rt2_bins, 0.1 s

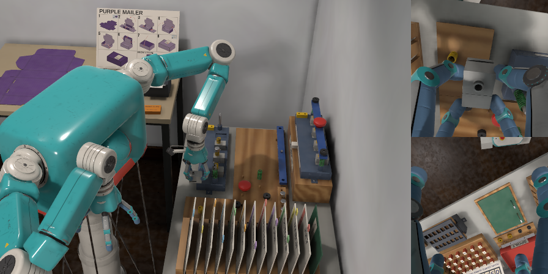R 282 -248 401, 0 0 -100, 79 62 0, 126, tips 0 -73 123, 72 0 123, 0 72 123, -72 0 123. L 257 277 136, 1 0 -100, -96 26 -1, 44, tips 0 27 123, 27 0 123, 0 -30 122, -22 0 122. Base. Camera 896 -935 1388, -35 70 -62, 89 45 1

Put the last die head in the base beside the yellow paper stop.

0 128 128 128 128 128 128 0 128 128 128 128 128 128 128 128 128 128 128 128 128 130 130 128 128 128 196 128 128 128 128 128 128 128 128 128 128 128 128 128 128 128
